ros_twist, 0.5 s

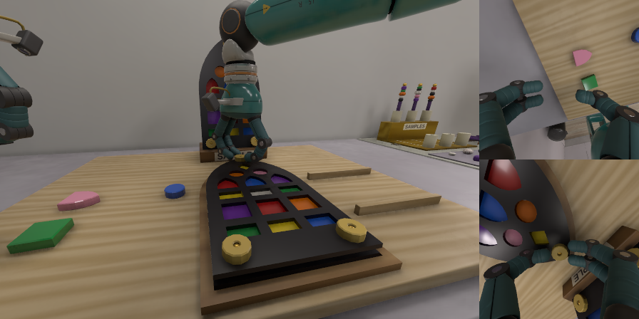R 554 23 861, 0 0 -100, 61 79 0, 24, tips 0 -21 129, 12 20 131, -12 20 131. L 376 299 934, 0 1 -100, -14 -99 0, 44, tips 0 31 129, 12 -30 130, -12 -30 131. Base. Camera 192 5 980, 95 5 -31, 6 -100 0

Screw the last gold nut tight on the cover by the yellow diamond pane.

right_twist: {linear: {x: 0.000, y: 0.000, z: 0.001}, angular: {x: 0.00, y: 0.00, z: -0.28}}
right_gripper: {position: 0.015}
right_thumb: {thumb_x: 0.000, thumb_y: 0.002, thumb_z: 0.000}
right_index: {index_x: 0.000, index_y: -0.020, index_z: 0.000}
right_middle: {middle_x: 0.000, middle_y: -0.009, middle_z: 0.001}
left_twist: {linear: {x: 0.000, y: 0.000, z: 0.000}, angular: {x: 0.00, y: 0.00, z: 0.00}}
left_gripper: {position: 0.044}
left_thumb: {thumb_x: 0.000, thumb_y: 0.000, thumb_z: 0.000}
left_index: {index_x: 0.000, index_y: 0.000, index_z: 0.000}
left_middle: {middle_x: 0.000, middle_y: 0.000, middle_z: 0.000}
cmd_vel: {linear: {x: 0.000, y: 0.000}, angular: {z: 0.000}}
